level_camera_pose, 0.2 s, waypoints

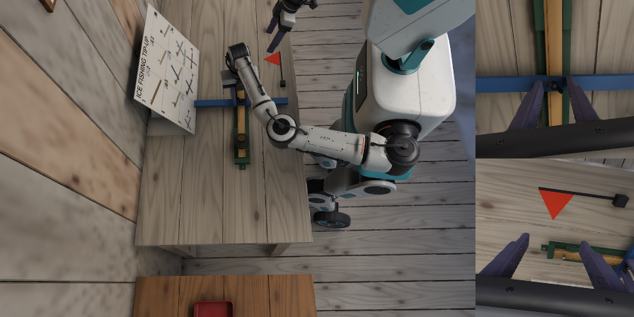R 94 951 908, -34 94 0, 0 0 -100, 89. L -27 1027 679, 0 100 0, 99 0 14, 41. Base. Camera 1074, -4 92 38, 100 4 0
R524738477466594500500500400089 L493757420500600500599500514041 B500500500

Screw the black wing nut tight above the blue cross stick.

L493757420500600500599500514008
